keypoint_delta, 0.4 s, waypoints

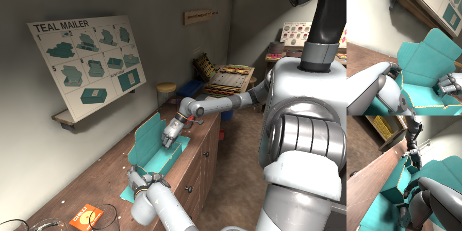R -40 598 756, -29 95 14, -58 -6 -81, 10, tips 18 27 107, 26 65 108, 6 44 78, -13 40 66. L -123 587 571, 36 42 83, 91 3 -41, 96, tips 18 13 121, 30 -112 119, 6 -112 122, -18 -110 119. Base. Camera 626, -2 49 87, 100 4 0

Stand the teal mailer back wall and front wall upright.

R500457528516507488509504482t500498500i500501500m500500498r500500500 L499501501497500501506500498t499481503i500517505m500509501r498503501 B500500501
